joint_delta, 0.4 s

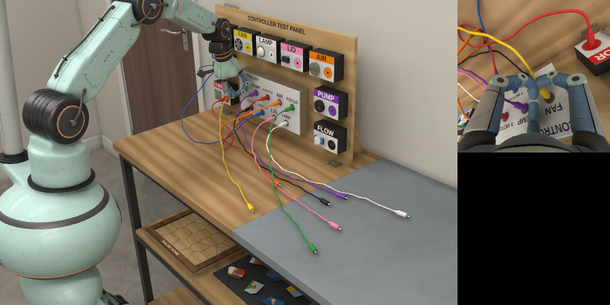R joints -14 44 71 -7 46 -5, 648 151 132, 24 -1 -97, 89 40 21, 0, tips 0 0 132, 8 7 131, -9 5 131. Torso joints 290. Base. Camera -433 -1264 828, 53 72 -45, 79 -62 -7

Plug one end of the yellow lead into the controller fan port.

R500490522480454538514t500517484i479486478m522487479 B500500500
